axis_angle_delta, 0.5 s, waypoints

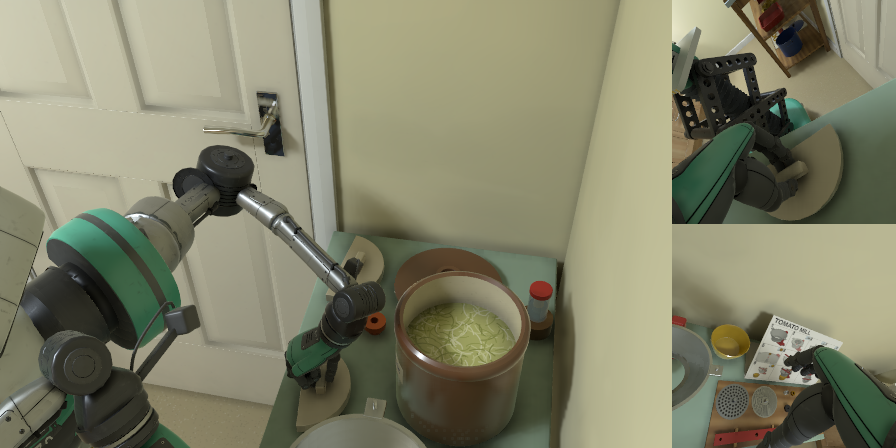R 429 38 396, 0 0 -100, 100 0 0, 96, tips 15 -12 123, 21 106 124, 4 106 125, -13 107 122, -28 104 102. L 210 416 38, 12 8 -99, 79 59 15, 11, tips 15 -32 124, 24 -58 126, 7 -58 125, -9 -40 60, -21 -40 54. Base. Camera 774 -119 1109, -50 54 -68, 76 64 -5

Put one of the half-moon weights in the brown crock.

left position: 0.3 -0.3 2.4; rotation: -0.04 0.06 1.00 5.5; gripper: 0.0; thumb: 0.3 -2.2 -0.8; index: -0.2 1.1 -0.4; middle: -0.1 1.0 -0.5; ring: 0.0 -0.1 -0.3; little: 0.0 -0.2 -0.3
base: 0.0 0.0 0.0
